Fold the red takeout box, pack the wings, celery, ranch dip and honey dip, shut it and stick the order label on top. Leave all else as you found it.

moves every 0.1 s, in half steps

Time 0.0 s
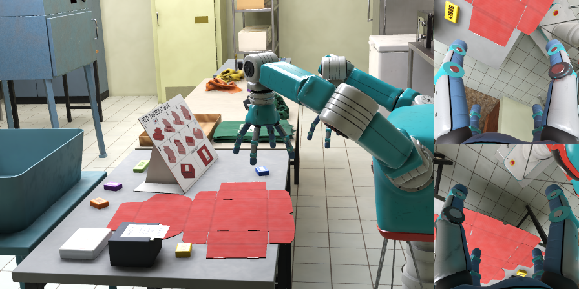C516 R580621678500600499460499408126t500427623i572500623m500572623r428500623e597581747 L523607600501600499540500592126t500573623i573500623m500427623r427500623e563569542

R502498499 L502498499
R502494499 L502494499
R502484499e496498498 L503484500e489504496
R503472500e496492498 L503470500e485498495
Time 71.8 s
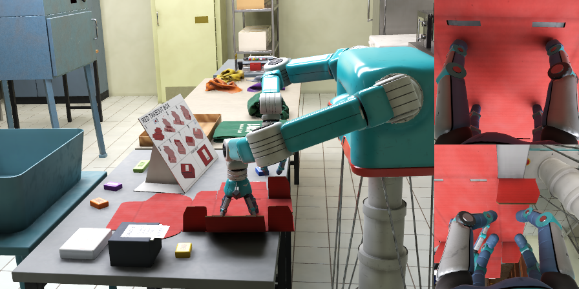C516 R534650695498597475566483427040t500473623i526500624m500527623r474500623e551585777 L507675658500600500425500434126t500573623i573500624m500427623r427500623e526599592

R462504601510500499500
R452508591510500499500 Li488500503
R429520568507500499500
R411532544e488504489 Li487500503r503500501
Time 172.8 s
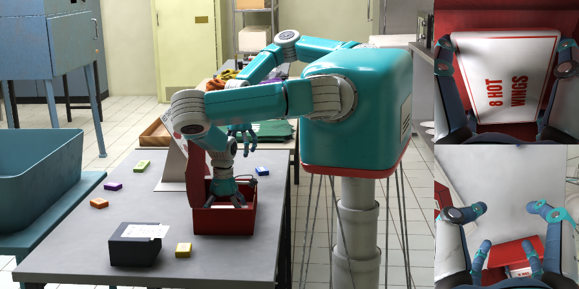C516 R511645734500600500535500406074t500456623i544500623m500544623r456500623e560563780 L497673655499600498563499422126t500580618i582500617m500420619r418500617e479578599

Lt500503498i503500498m500497498r498500498
Lt500503497i503500497m500497497r498500498
Lt500506496i505500496m500495496r496500497
Li507500496m500494496r495500497
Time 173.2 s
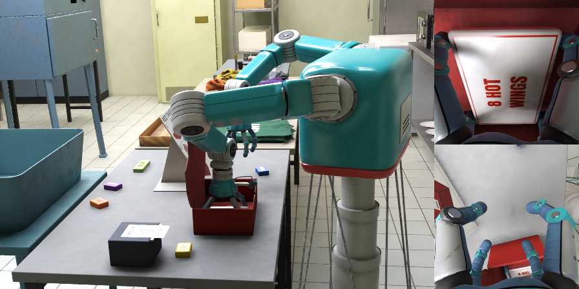C516 R511645734500600500535500406074t500456623i544500623m500544623r456500623e560563780 L496673655500600500563500422126t500585615i586500614m500416615r415500615e479579598

Lm500494496r497500498
Li502500499m500497498
Lt500501500i498500502m500499500
hold
hold
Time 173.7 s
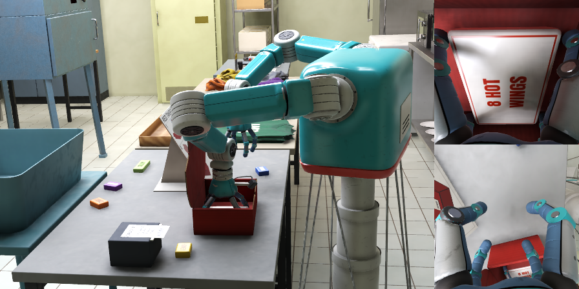C516 R511644734500600500535500406074t500456623i544500623m500544623r456500623e560562780 L496673655500600500563500422126t500588614i589500613m500412613r413500613e479579597

L502458499
L504416499
L504400499
L506404495
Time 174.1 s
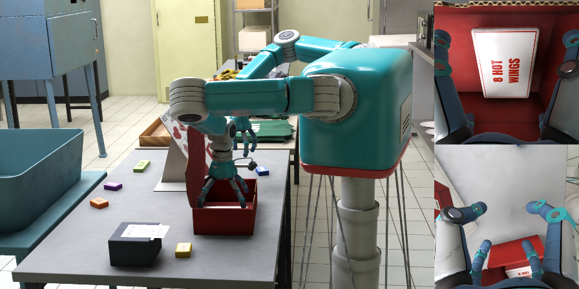C516 R511644734500600500535500406074t500456623i544500623m500544623r456500623e560563780 L497659655499600500563500422126t500588614i588500614m500412614r413500613e479570594

L509410477e508436467
L509416455500502500500e514436443
L509424434500504500500e523444422
L509430421499504498500
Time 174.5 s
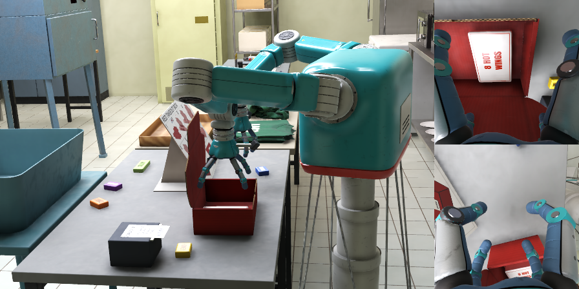C516 R511645734500600500535500406074t500456623i544500623m500544623r456500623e560563780 L498641646499600500562501421126t500588614i588500614m500412614r413500613e482556582

L504432418499506498500
L498434418500506500500
L489434420500506500500
L479434420497506500500
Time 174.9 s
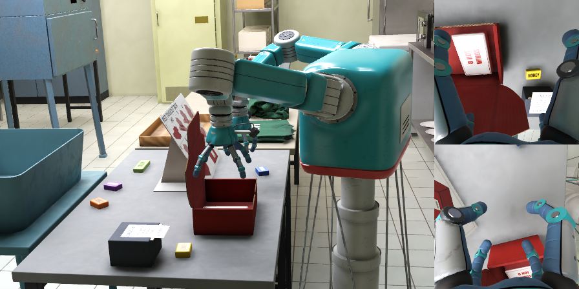C516 R511644734500600500535500406074t500456623i544500623m500544623r456500623e560563780 L497627628500600501558501419126t500588614i588500614m500412614r413500613e494548560

L468434425497506500500
L456436430500506500500
L445440436500506500500
L437442441500508500500
